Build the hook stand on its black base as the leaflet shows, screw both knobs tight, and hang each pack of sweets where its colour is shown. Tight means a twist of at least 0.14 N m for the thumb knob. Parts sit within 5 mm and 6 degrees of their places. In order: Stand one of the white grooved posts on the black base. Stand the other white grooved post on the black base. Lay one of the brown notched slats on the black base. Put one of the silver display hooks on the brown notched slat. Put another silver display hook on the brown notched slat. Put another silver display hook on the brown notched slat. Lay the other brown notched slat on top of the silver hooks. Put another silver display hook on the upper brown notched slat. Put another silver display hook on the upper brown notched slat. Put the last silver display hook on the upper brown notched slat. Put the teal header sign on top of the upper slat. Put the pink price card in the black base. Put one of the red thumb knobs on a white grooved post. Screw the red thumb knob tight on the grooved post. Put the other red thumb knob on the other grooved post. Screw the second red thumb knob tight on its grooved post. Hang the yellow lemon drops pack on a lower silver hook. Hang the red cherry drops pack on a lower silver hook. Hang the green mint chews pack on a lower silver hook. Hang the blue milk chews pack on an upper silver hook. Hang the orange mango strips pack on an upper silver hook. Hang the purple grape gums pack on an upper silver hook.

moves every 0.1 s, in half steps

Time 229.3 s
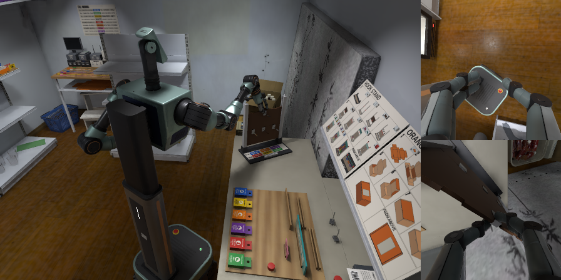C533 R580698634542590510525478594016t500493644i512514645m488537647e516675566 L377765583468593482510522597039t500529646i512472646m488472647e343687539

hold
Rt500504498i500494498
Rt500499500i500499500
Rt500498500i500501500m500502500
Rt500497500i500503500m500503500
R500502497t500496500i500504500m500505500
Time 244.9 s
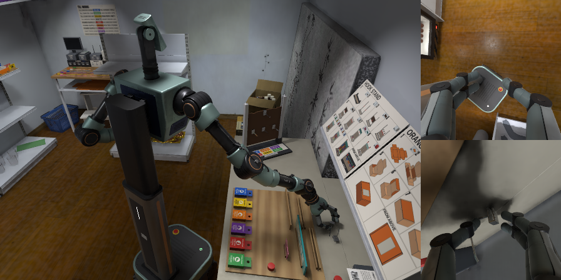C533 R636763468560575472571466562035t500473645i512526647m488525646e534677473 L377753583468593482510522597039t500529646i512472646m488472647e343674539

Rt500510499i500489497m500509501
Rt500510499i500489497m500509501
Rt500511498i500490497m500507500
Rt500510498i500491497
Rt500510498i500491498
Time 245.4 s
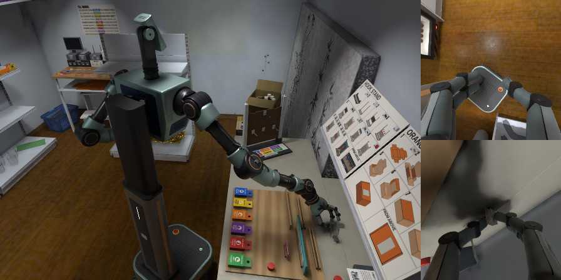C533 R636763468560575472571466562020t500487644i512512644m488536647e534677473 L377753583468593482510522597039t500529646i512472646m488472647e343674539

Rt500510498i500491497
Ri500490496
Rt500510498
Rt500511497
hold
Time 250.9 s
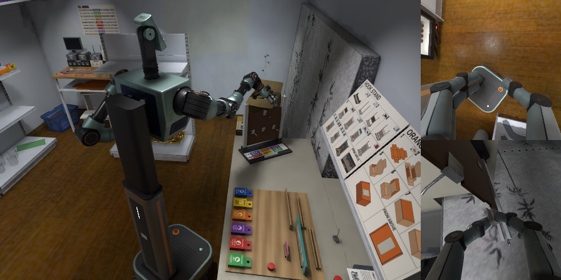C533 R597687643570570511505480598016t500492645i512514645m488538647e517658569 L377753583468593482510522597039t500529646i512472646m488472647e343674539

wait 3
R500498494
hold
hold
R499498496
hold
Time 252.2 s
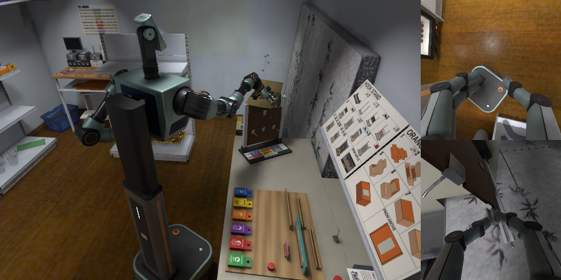C533 R598689642570571508509481598016t500492645i512514645m488538647e517657569 L377753583468593482510522597039t500529646i512472646m488472647e343674539

R500508494501506502500
R502508496501506502500
R500508497
R500508497
R499506498
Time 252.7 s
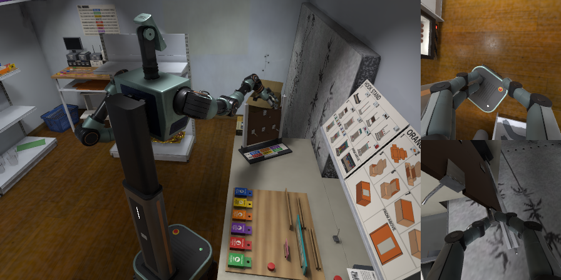C533 R598692642569572506512480597016t500492645i512514645m488538647e518655569 L377753583468593482510522597039t500529646i512472646m488472647e343674539

R497502500
hold
R497498500
R497502500
R499506498
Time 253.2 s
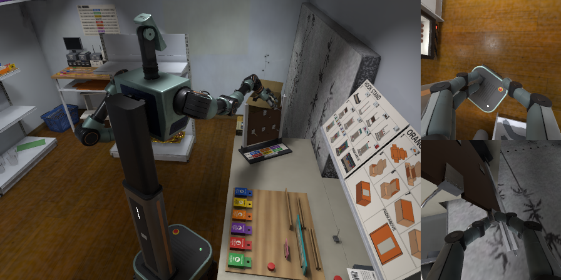C533 R598692642569572506512480597016t500492645i512514645m488538647e518655570 L377753583468593482510522597039t500529646i512472646m488472647e343674539

R499508498
R500508497
R500508497
R499508496
R499508496
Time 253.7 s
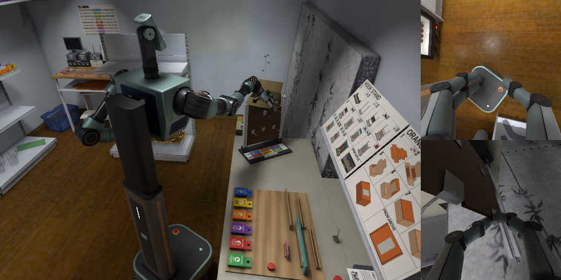C533 R598695642569572506512480597016t500492645i512514645m488538647e518655569 L377753583468593482510522597039t500529646i512472646m488472647e343674539

R500508497
R500510497
R499508498
R497508497
R497506497
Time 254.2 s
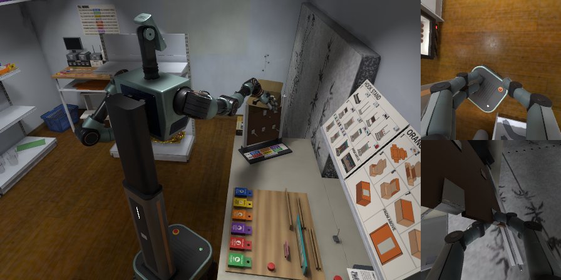C533 R598698642569572506512480597016t500493645i512514645m488538647e518655569 L377753583468593482510522597039t500529646i512472646m488472647e343674539

R499504496
hold
R500504497
hold
hold
Rt500507497i500489496
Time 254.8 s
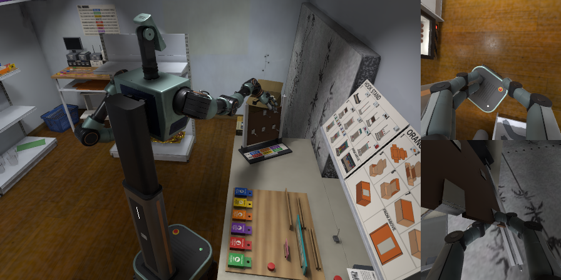C533 R598698642569572507512480597016t500493644i512514645m488538647e518655569 L377753583468593482510522597039t500529646i512472646m488472647e343674539

Rt500503499i500495499
Rt500499500i500501500
Rt500498500i500502500m500502500
Rt500497500i500503500m500504500
Rt500496500i500504500m500505500
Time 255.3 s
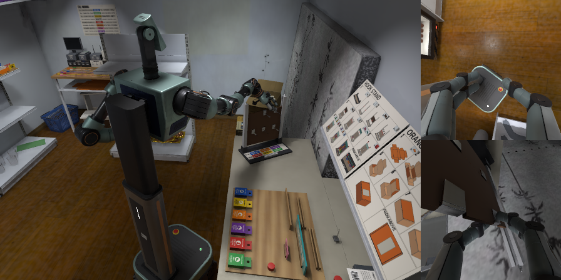C533 R598699642569572506512480597021t500490644i512517645m488540647e518655569 L377753583468593482510522597039t500529646i512472646m488472647e343674539

Rt500485501i500508501m500505500
Rt500479500m500502500
Rt500481500m500498500
R499496496t500493500i500503500m500495500
Ri500502500m500494500
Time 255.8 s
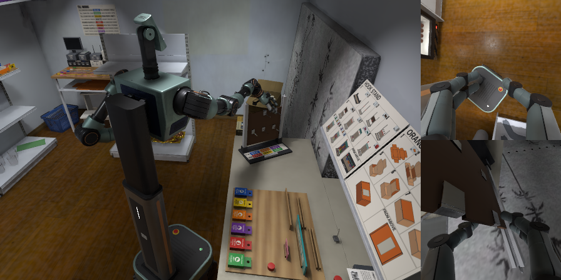C533 R598699642569572506512480597045t500470645i512525646m488540647e518655569 L377753583468593482510522597039t500529646i512472646m488472647e343674539

Rt500503501m500493500
Rm500493500
Rt500501500m500493500
Rm500493500
Rm500493500
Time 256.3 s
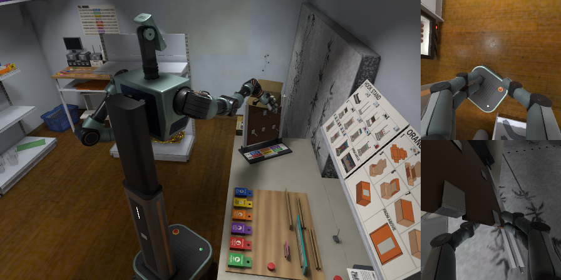C533 R598699642569572506512480597038t500473645i512526646m488530647e518655569 L377753583468593482510522597039t500529646i512472646m488472647e343674539

hold
hold
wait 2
R499496498
R499488498
R499476498
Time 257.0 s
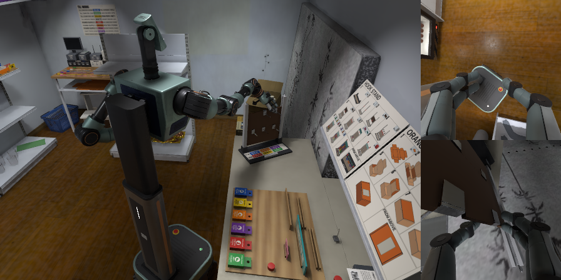C533 R598698642569572506512480597036t500473645i512526646m488526647e518655569 L377753583468593482510522597039t500529646i512472646m488472647e343674539

R497464497
R497454497
R500458497
R500466497
R500480497
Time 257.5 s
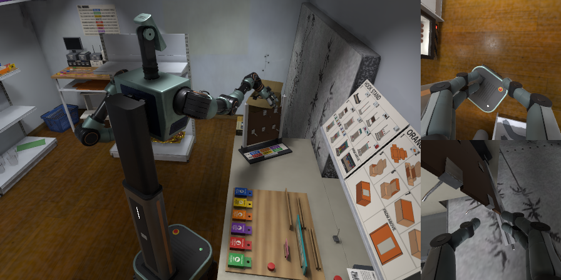C533 R598689642569572506512480597036t500473645i512526646m488526647e518654570 L377753583468593482510522597039t500529646i512472646m488472647e343674539

hold
hold
hold
R500490484503510500500t500502500i500498500m500498500
R504482468507520502500i500499500
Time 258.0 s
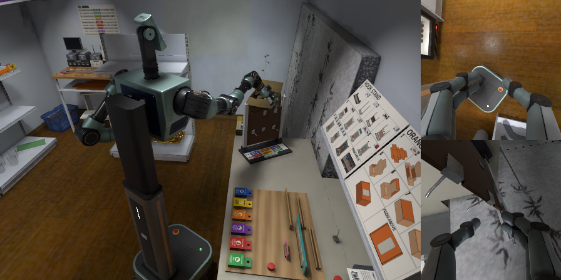C533 R598687641569572504516479596035t500473645i512525646m488525647e518654570 L377753583468593482510522597039t500529646i512472646m488472647e343674539

R519478445514528504500t500507498i500495499m500494498
R536476428517534504500t500502499i500499500m500498499
R550476413517538504500t500507498i500495499m500495499
R559474406517538504500t500498501i500501501m500502501
R564476402518536503500
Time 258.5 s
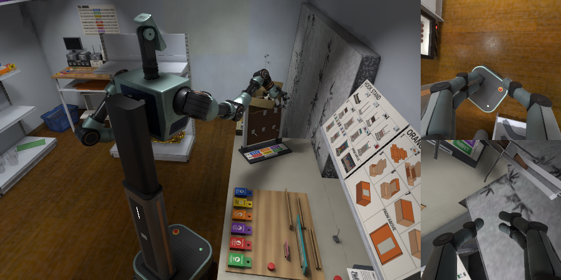C533 R610681620566575494546466582027t500478644i512522646m488522646e524659563 L377753583468593482510522597039t500529646i512472646m488472647e343674539

R563476405518534503500
R561474404520532502500t500498501
R559472403521532503500
R555472401524534503500
R554466400525534502500
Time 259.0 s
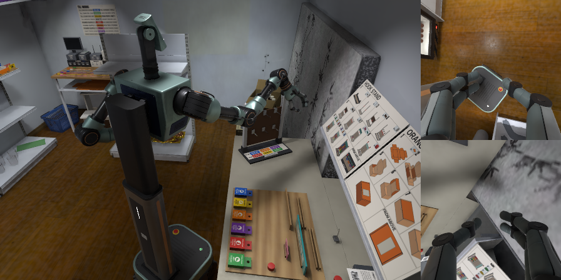C533 R626674594562578490569453556031t500475646i512523647m488524646e538661550 L377753583468593482510522597039t500529646i512472646m488472647e343674539

R542468410525532502500
R532468420525530505500
R521474441519524504500
R510482463514516504500
R501490483
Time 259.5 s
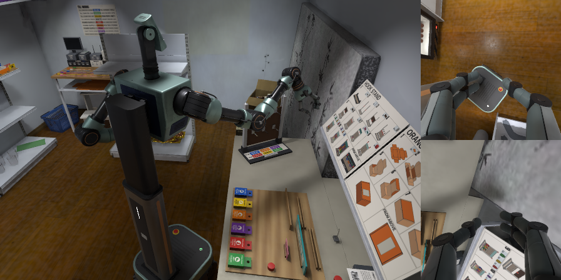C533 R632668578557582491580448531031t500475646i512523647m488524646e547660538 L377753583468593482510522597039t500529646i512472646m488472647e343674539

R499494493503502500500
hold
R497498500
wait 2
R497498500
R496498501
hold
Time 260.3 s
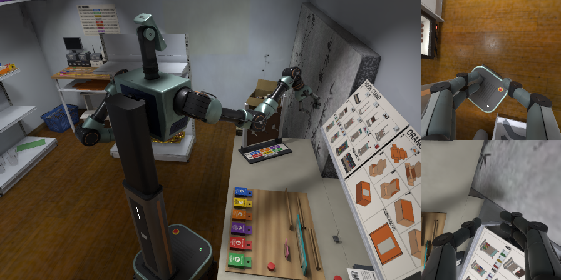C533 R632668578557582492580448531031t500475646i512523647m488524646e547660537 L377753583468593482510522597039t500529646i512472646m488472647e343674539

hold
hold
L499500498
R499504498e500508503 L499506498e500508500
R499514498e500516503 L497516500e498518501
R499522498e500526503 L497524500e498526501
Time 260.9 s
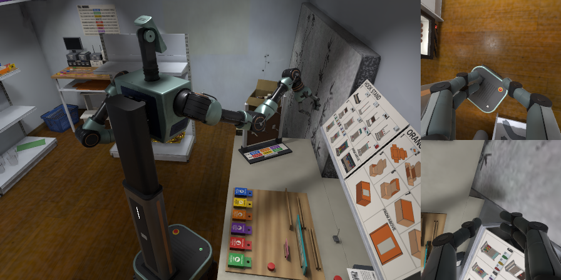C533 R632671578557582492580448531031t500475646i512523647m488524646e547661537 L377755583468593482510522597039t500529646i512472646m488472647e343676539

R497528500e500532503 L499530498e500532500
R496538498e498540501 L499538498e500540500
R497546497e498546501 L499546498e503546500
R499550498e499548498 L500552500e506548500
R499548498e497546500 L500550500e504548499
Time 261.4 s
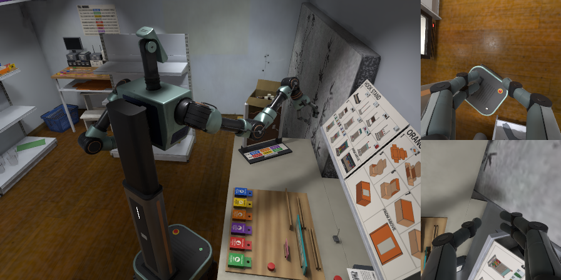C533 R632683578557582492580448531031t500475646i512523647m488524646e547672537 L377767583468593482510522597039t500529646i512472646m488472647e343687539

R497544500e498544501 L499546498e501544502
R497540500e498542501 L497542500e500542500
R497540500e498540501 L497540500e500542500
R499536498e501540502 L499538498e500540500
R497538497e501542502 L499540498e500542500
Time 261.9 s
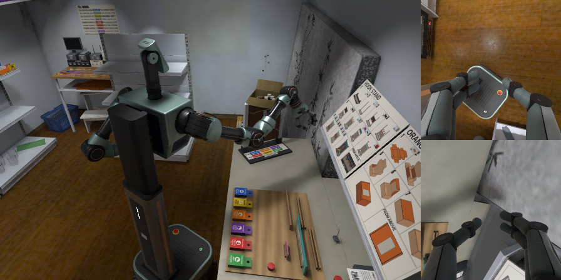C533 R632694578557582492580448531031t500475646i512523647m488524646e547684537 L377779583468593482510522597039t500529646i512472646m488472647e343698539

R497540497e500542500 L499542498e501544502
R499540498e498542501 L500542500e501544502
R499540498e500540503 L500542500e501544502
R497540500e500542503 L497542500e500544500
R497538500e500542503 L497540500e498542501
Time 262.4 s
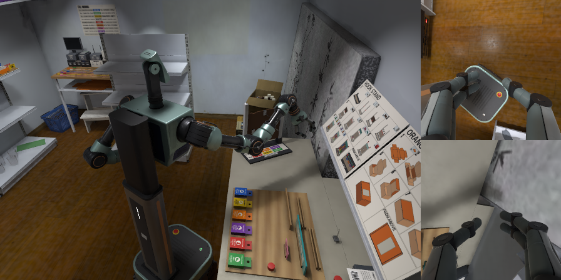C533 R632706578557582492580448531031t500475646i512523647m488524646e547695537 L377790583468593482510522597039t500529646i512472646m488472647e343709539

R499538498e498542501 L499542498e500542500
R499540498e500542500 L499542498e500542500
R499542498e498542501 L499542498e500542500
R497540500e500542503 L499540498e500544500
R497540500e500542503 L500542500e500544500
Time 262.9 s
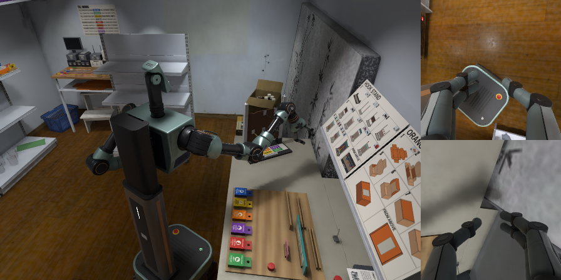C533 R632717578557582492580448531031t500475646i512523647m488524646e547707537 L377801583468593482510522597039t500529646i512472646m488472647e343721539

R499538498e500542500 L500542500e501544502
R497540497e500544500 L499542498e501544502
R497538497e500542500 L499540498e498542501
R499540498e498542501 L497542500e500542500
R499542498e498542501 L498544501e501544502
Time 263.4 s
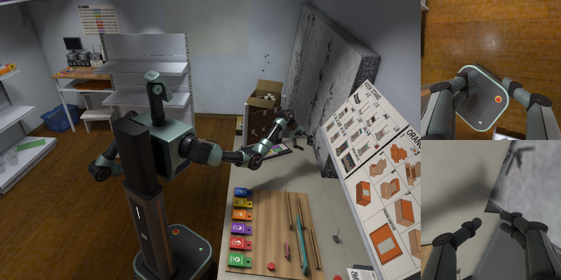C533 R632729578557582492580448531031t500475646i512523647m488524646e547718537 L377813583468593482510522597039t500529646i512472646m488472647e343732539

R497540500e498542501 L500542500e500544500
R497538500e500540503 L499540498e500542500
R499538498e500540503 L499540498e500542500
R499538498e500540503 L499540498e498542501
R499534498e500540503 L499536498e498542501
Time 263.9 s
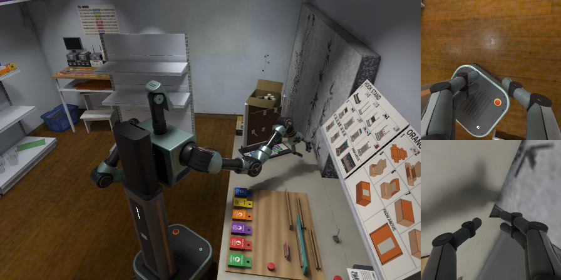C533 R632740578557582492580448531031t500475646i512523647m488524646e547729537 L377824583468593482510522597039t500529646i512472646m488472647e343744539

R497526500e501534504 L499526498e494538502
R497518500e501526504 L498520501e497528503
R499508498e500512503 L498510501e498514501
R499502498
L499502498
hold
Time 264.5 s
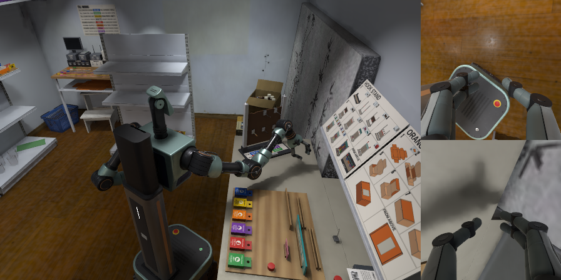C533 R632743578557582492580448531031t500475646i512523647m488524646e547735538 L377828583468593482510522597039t500529646i512472646m488472647e343749539

hold
hold
B499499500
B494495500
B486489500
B478483500
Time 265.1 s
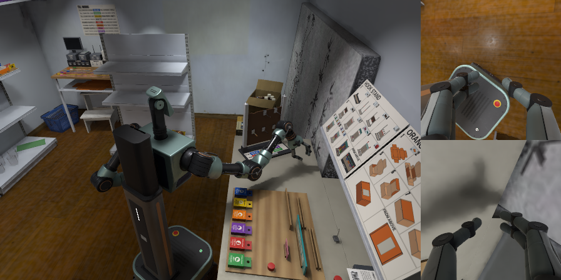C533 R632743574557582491580448531031t500475646i512523647m488524646e547735534 L377828579468593482510522597039t500529646i512472646m488472647e343749536

B470477499
B464471499
B458466499
B452462500
B450461499
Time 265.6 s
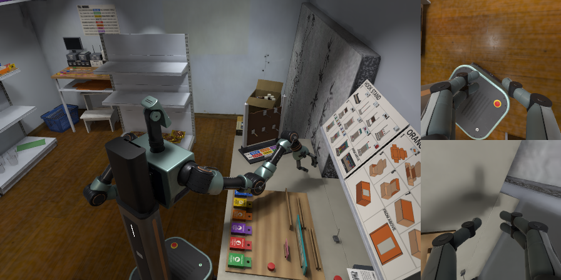C533 R632743546557582491580448530031t500475646i512523647m488524646e547735509 L377828551468593482510522597039t500529646i512472646m488472647e343749511

B446458499
B444456499
B446457499
B447458499
B449460499
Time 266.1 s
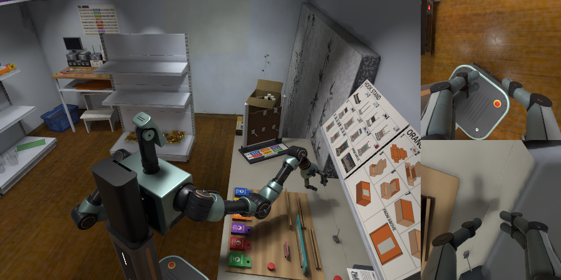C533 R632743508557582491580448530031t500475646i512523647m488524646e547735472 L378828515468593483510522597039t500529646i512472646m488472647e343749475

B452463499
B456466499
B464471500
B471476500
B478483500
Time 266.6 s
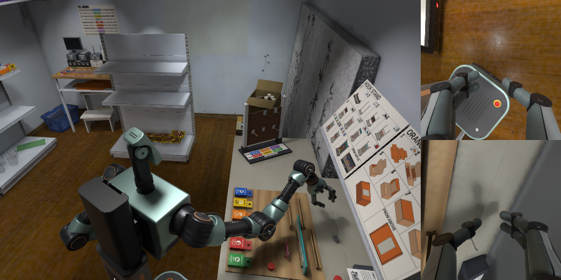C533 R632743482557582491580448530031t500475646i512523647m488524646e547735444 L377828489468593483511522597039t500529646i512472646m488472647e342749448

B485489499
hold
hold
hold
hold
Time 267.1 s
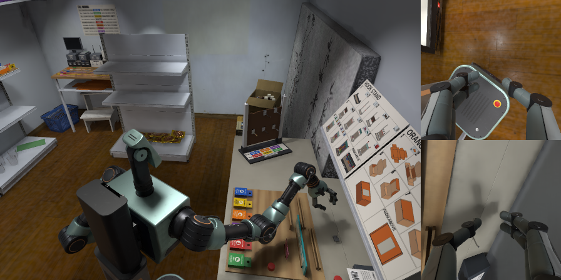C533 R632743480557582491580448530031t500475646i512523647m488524646e547735439 L377828487468593483511522597039t500529646i512472646m488472647e342749443

hold
hold
hold
hold
R501498486503504500500
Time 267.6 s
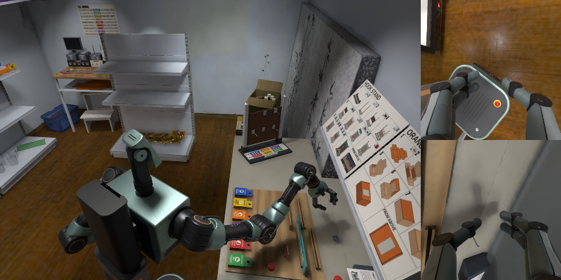C533 R632743479557582491580448530031t500475646i512523647m488524646e547735439 L377828486468593483511522597039t500529646i512472646m488472647e342749443

R504500471507510499500
R507500450512516498500
R507500434514522498500
R506498424516524497500
R505496422516524497500
